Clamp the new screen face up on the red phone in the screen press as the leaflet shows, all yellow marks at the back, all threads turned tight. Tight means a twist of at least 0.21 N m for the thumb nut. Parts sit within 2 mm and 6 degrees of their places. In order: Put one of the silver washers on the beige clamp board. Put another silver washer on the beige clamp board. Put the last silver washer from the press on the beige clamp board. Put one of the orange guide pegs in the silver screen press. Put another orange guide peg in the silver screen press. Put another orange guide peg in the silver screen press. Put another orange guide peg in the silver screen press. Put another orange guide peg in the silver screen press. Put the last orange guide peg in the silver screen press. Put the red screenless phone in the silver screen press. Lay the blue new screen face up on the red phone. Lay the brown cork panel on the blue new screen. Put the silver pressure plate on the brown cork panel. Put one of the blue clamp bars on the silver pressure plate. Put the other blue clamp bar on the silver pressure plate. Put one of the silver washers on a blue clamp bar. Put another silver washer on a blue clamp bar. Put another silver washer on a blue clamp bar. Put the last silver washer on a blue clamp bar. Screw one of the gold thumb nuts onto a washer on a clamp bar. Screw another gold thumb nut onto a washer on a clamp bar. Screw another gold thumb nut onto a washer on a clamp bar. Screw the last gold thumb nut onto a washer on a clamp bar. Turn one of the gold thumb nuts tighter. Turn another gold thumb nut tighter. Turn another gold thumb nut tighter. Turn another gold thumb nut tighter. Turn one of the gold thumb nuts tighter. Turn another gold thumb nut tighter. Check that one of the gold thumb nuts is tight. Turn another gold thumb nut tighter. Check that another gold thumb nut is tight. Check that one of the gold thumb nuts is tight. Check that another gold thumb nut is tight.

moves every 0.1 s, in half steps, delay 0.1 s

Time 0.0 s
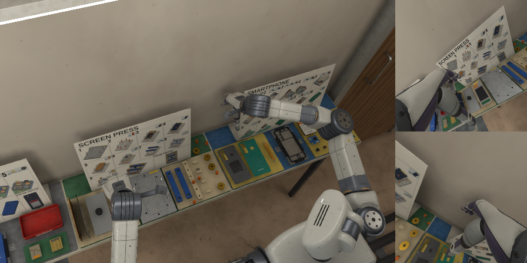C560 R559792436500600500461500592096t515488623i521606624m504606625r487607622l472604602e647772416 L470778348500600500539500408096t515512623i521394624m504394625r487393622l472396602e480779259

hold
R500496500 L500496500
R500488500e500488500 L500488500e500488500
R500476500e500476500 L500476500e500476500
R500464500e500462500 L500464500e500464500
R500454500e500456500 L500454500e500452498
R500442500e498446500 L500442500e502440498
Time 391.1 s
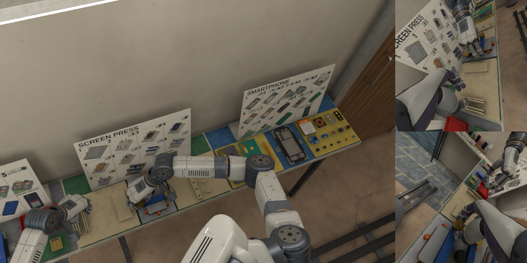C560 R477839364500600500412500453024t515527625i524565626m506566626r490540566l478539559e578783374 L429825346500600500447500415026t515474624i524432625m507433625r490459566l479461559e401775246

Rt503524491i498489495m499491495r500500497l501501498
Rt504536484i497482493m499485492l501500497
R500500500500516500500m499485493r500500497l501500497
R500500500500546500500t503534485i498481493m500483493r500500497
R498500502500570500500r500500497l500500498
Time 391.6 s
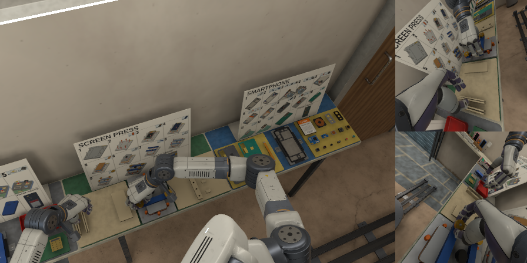C560 R477839363501600500407500464020t515530624i524564625m506565624r490540562l479539556e580784374 L429825346500600500447500415026t515474624i524432625m507433625r490459566l479461559e401775246

R498498502500576502500r500500497l500500498
R500500502500572502500t504529488i497486496m499485494r500500497l500500498
R500500502500568500500t506533486i496485495m499483493l500501498
R500500502500566498500r500501497l500501498
R500500502502566500500t507534485i497483494m499481492
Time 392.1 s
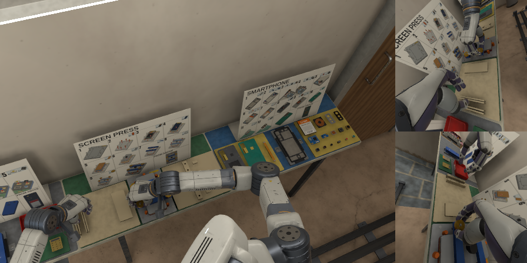C560 R477839363500600499402500521020t513530624i524563625m507566625r490540558l479540552e583791369 L429825346500600500447500415026t515474624i524432625m507433625r490459566l479461559e401775246

R499500504502566500500m498482492l500501499
R500500502500564500500
R500500502500562500500t507533485i496485494r499501499l500501499
R500500502500560498500e466528472
R502500502500558498500t508532486r500502499
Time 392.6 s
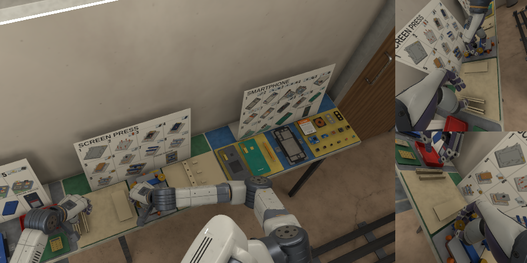C560 R477839363499600499426500567019t513530624i524563625m506566625r490542556l478542551e578801361 L429825346500600500447500415026t515474624i524432625m507433625r490459566l479461559e401775246

R501500504500558498500
R502500502500560498500t507533485i498484494
R502500502500560498500
R502500502500558498500
R502500502500558498500e452512472
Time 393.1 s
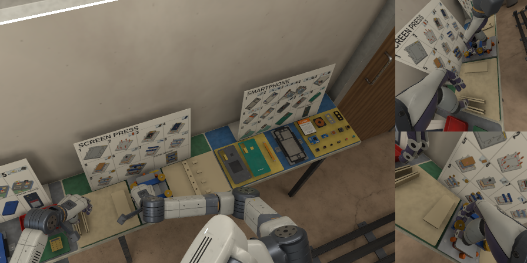C560 R477839363500600499466500594019t515530624i525563625m506566625r490543556l478542551e567806353 L429825346500600500447500415026t515474624i524432625m507433625r490459566l479461559e401775247

R502500500500550498500
R504500501500536498500
R504500501500524500500
R504498501500518500500
R504498501500518498500
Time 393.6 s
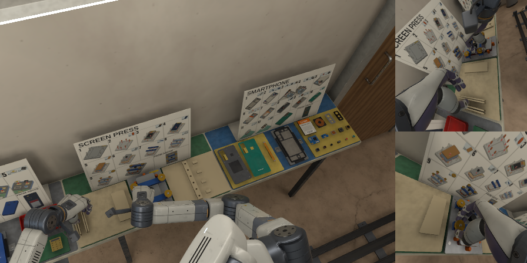C560 R476839363499600500494500600019t514530624i525562625m506566625r490543556l478542551e560808348 L429825346500600500447500415026t515474624i524432625m507433625r490459566l479461559e401776246

R504500501500518498500
R504500501500514498500
R504500501500508500500t508532486i496486495
hold
hold
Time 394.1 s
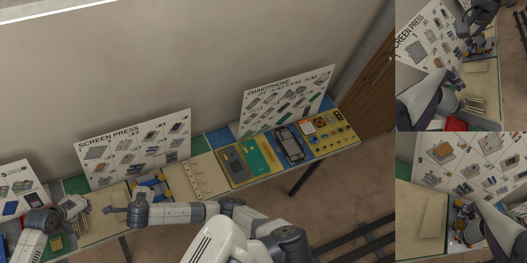C560 R476839363499600500503500600019t514530624i524563625m506566625r490543556l478542551e557808346 L429825346500600500447500415026t515474624i524432625m507433625r490459566l479461559e401775246

R502500500500500500500
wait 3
Rt507527489i498487495m499485493
Rt503512497i499495499m500493498
R506498501498500498500t500499500i500501500m500501500
Rt500498500i500503500m500503500
Rt500496500i500505500m500505500
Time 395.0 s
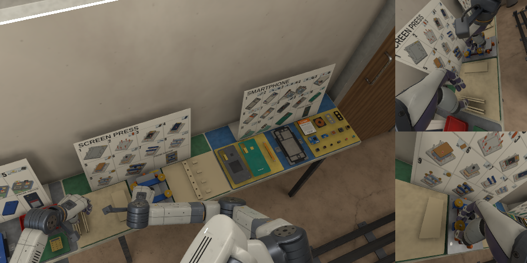C560 R477839363500600500504500600023t514527624i524564625m506567625r490543556l478542551e557808346 L429825346500600500447500415026t515474624i524432625m507433625r490459566l479461559e401775247

Rt500492500i500508500m500508500r500498504l500499503
Rt500492500i500508500m500504500r500499504
Rt501496500i500504500r500498507l501498506
Rl501499503
Rt500501500r500500503
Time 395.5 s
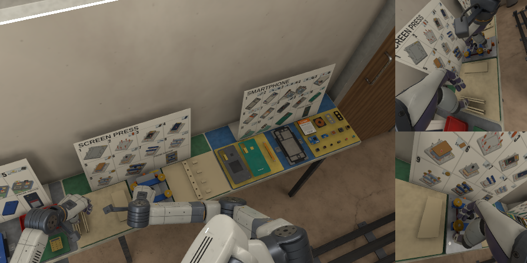C560 R477839363500600500504500600039t515519624i524573625m506573625r490541562l479540556e557808346 L429825346500600500447500415026t515474624i524432625m507433625r490459566l479461559e401776247

Rt500501500r500500502l500500502
Rr500500502
R500498500
R500490500r500500501l500500502
R500480500
R497482504500484500500
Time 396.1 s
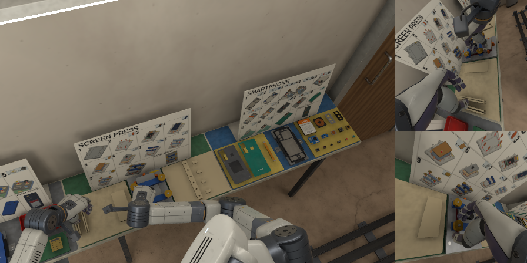C560 R477837363500600500503500600038t515520624i524573625m506573625r490541565l478539559e557808347 L429825346500600500447500415026t515474624i524432625m507433625r490459566l479461559e401776247

R494488509500462500500
R493496517500442500500
R495498521500430502500e559478550
R494498523500424502500
R492496523500422502500
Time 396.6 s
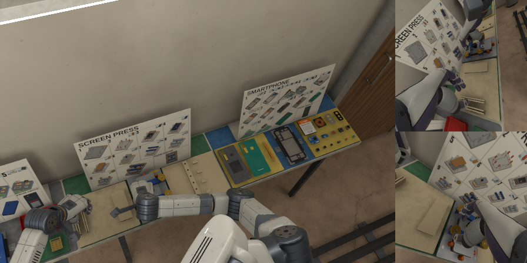C560 R475835367500600500459500591038t515520624i524573625m506573625r490541566l478539559e567804356 L429825346500600500447500415026t515474624i524432625m507433625r490459566l479461559e401776246

R490496523500422500500
R492496523500422500500
R492496523500422502500e543454545
R492496523500422502500
R492498523498422502500
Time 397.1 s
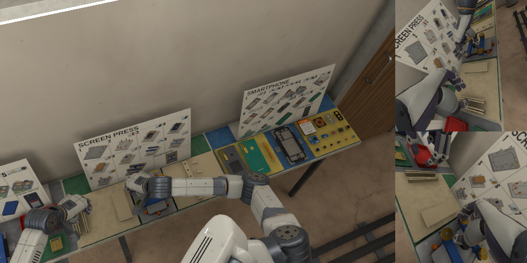C560 R473835372500600501412500548038t515520624i524573625m506573625r490541566l478539559e578794367 L429825346500600500447500415026t515474624i524432625m507433625r490459566l479461559e401775246

R492498523498422500500
R492498523498424502500
R490496523500422502500
R492496523500422502500
R493498519500424502500
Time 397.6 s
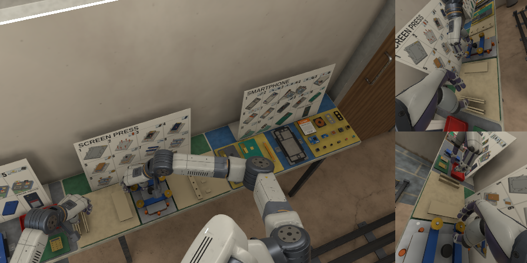C560 R471834377500600500401500485038t515520624i524573625m506573625r490541566l478539559e576784374 L429825346500600500447500415026t515474624i524432625m507433625r490459566l479461559e401776246

R493506517500438502500
R494514513500454502500
R496520510500474500500
R497522504
R500518502
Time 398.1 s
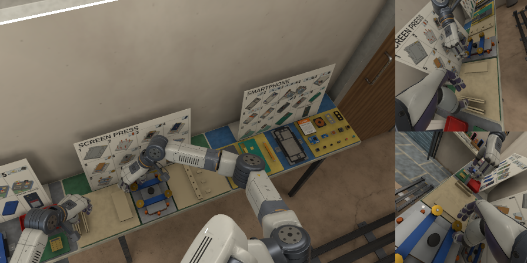C560 R470837380499600500412500453038t515520624i524573625m506573625r490541566l478539559e568783373 L429825346500600500447500415026t515474624i524432625m507433625r490459566l479461559e401776246

R500512500
hold
hold
hold
Rt500509500i500491500m500491500
Rt500512500i500488500m500488500
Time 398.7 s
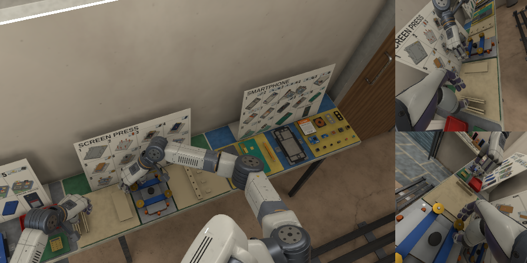C560 R470839380500600500412500453037t515521624i524573625m506573625r490541566l478539559e568783373 L429825346500600500447500415026t515474624i524432625m507433625r490459566l479461559e401776246

Rt500511500i500489500m500489500
Rt501506499i499497499m500498499
R502502500t502520493i498492496m500492495r500500498l501500498
Rt504533486i497485494m500486492r500500497
R500500500500512500500t504533485i498483494m499484492l501500497
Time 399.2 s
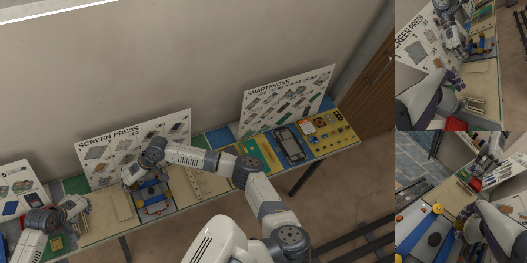C560 R470839380500600500412500453021t515530624i524566625m506566625r490541564l479539558e568783373 L429825346500600500447500415026t515474624i524432625m507433625r490459566l479461559e401776246

R500500500500540500500t504534484i497480493m499481492r500500497
R500500500500566500500i497480493r500500497l500500498
R500500500500576500500l500500498
R500500500500574500500t503534485r500500497l500501498
R500500500500568500500
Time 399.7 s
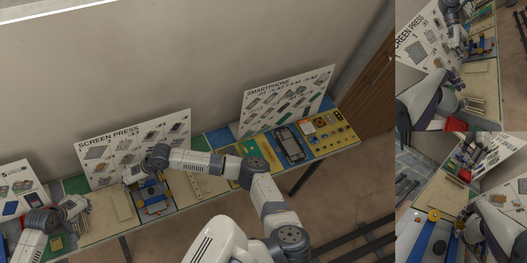C560 R470839380500600500400500492020t515531624i524565625m506566625r491540560l479540555e575786372 L429825346500600500447500415026t515474624i524432625m507433625r490459566l479461559e401776246

R500500500500566500500r499501497l500501498
R500500502500564500500
R500500502500564500500
R500500502500564500500i497482494r500501499l500501498
R500500502500564500500e478526476
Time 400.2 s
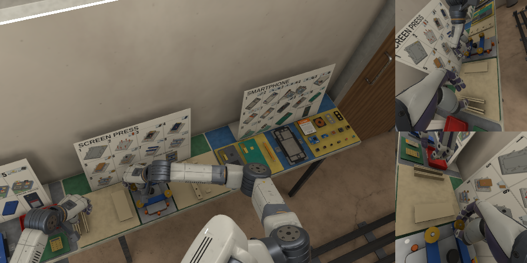C560 R470839380500600500410500544020t514530624i524565625m506566625r490541557l478541552e575793367 L429825346500600500447500415026t515474624i524432625m507433625r490459566l479461559e401776246

R500500502500562500500
R500500502500560500500t505534485r500501499
R500500502500558500500
R502500502500556500500
R500500502500558498500t505533485m500482492
